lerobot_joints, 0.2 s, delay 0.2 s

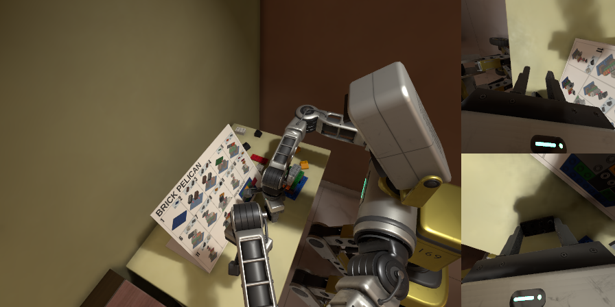R joints 88 7 -95 98 -92 85 49, 358 49 14, 0 0 -100, 68 -73 0, 63. L joints 117 71 -94 124 -70 103 -41, 331 280 171, 0 0 -100, 99 -10 0, 33. Torso joints 245. Base. Camera 206 495 851, 38 -56 -73, -87 -49 -8
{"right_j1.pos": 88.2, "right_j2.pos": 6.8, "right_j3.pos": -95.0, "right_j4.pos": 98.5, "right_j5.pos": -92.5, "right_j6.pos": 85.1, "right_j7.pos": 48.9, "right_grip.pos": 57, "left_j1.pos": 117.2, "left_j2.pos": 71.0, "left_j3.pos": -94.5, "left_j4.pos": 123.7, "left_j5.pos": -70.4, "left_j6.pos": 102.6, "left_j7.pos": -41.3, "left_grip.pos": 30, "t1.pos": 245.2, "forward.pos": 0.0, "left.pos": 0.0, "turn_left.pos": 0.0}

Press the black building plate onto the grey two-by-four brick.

{"right_j1.pos": 93.8, "right_j2.pos": 9.6, "right_j3.pos": -89.4, "right_j4.pos": 101.4, "right_j5.pos": -86.1, "right_j6.pos": 90.4, "right_j7.pos": 39.6, "right_grip.pos": 48, "left_j1.pos": 117.2, "left_j2.pos": 71.0, "left_j3.pos": -94.5, "left_j4.pos": 123.7, "left_j5.pos": -70.4, "left_j6.pos": 102.7, "left_j7.pos": -41.2, "left_grip.pos": 30, "t1.pos": 245.2, "forward.pos": 0.1, "left.pos": 0.0, "turn_left.pos": 0.0}
